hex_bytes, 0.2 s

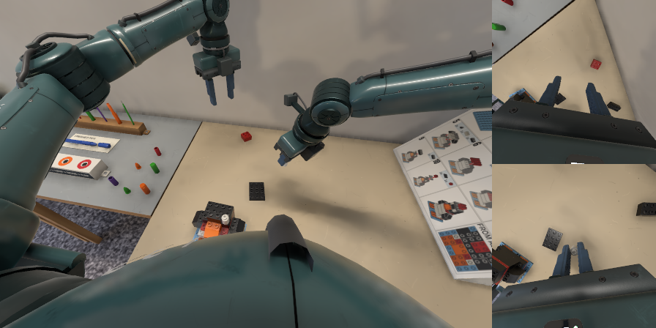R 107 368 328, -17 95 25, 80 -1 59, 15. L -70 284 495, 2 100 -1, 80 -1 59, 49. Base. Head 10 50. Camera 494, 0 76 64, 100 0 0

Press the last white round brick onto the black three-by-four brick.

8395777988B680A59FFFF8008008008008008008EE800800800800800
